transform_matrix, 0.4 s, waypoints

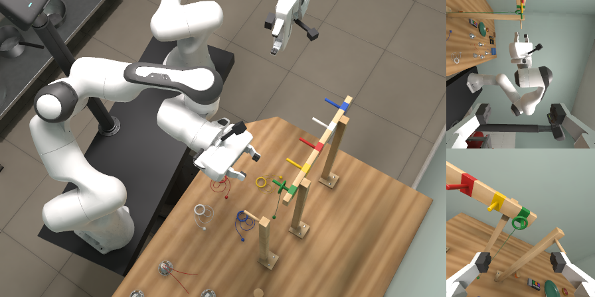R 500 -121 1260, 98 -16 -14, -7 -86 51, 80. L 421 270 1256, 0 -100 0, 3 0 100, 80. Camera 710 -537 2485, -22 33 -92, 91 40 -7
right matrix: 0.198 -0.070 0.978 0.500 0.492 -0.855 -0.161 -0.121 0.847 0.513 -0.135 1.260; gripper: 0.080
left matrix: 0.999 0.032 -0.001 0.421 -0.001 -0.001 -1.000 0.270 -0.032 0.999 -0.001 1.256; gripper: 0.080

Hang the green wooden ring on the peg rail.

right matrix: 0.199 -0.075 0.977 0.490 0.493 -0.854 -0.166 -0.119 0.847 0.514 -0.133 1.261
